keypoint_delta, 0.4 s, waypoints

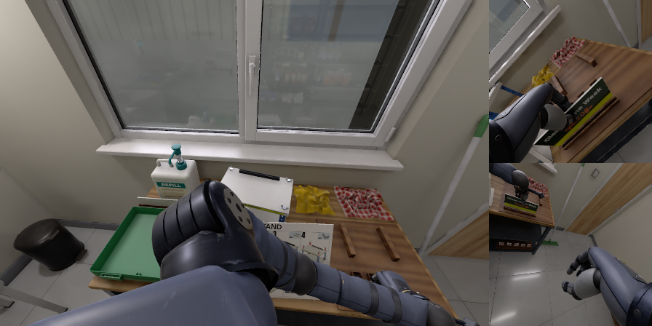R 479 448 -361, 0 100 0, 67 0 74, 7, tips 15 31 125, 16 62 125, 6 44 75, -9 41 66, -21 39 59. L 471 724 204, 1 100 5, -28 5 -96, 0, tips 17 -41 125, 20 -55 127, 5 -53 124, -12 -49 122, -27 -50 109. Base. Head 72 39. Camera 831, 0 63 78, 100 0 0

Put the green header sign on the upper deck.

R500500500497500497503500504t500500500i500500500m500500500r500500499l500500500 L491430563496499500497499500t500470485i499521491m500506496r501505497l500500500 B500500500 E499500
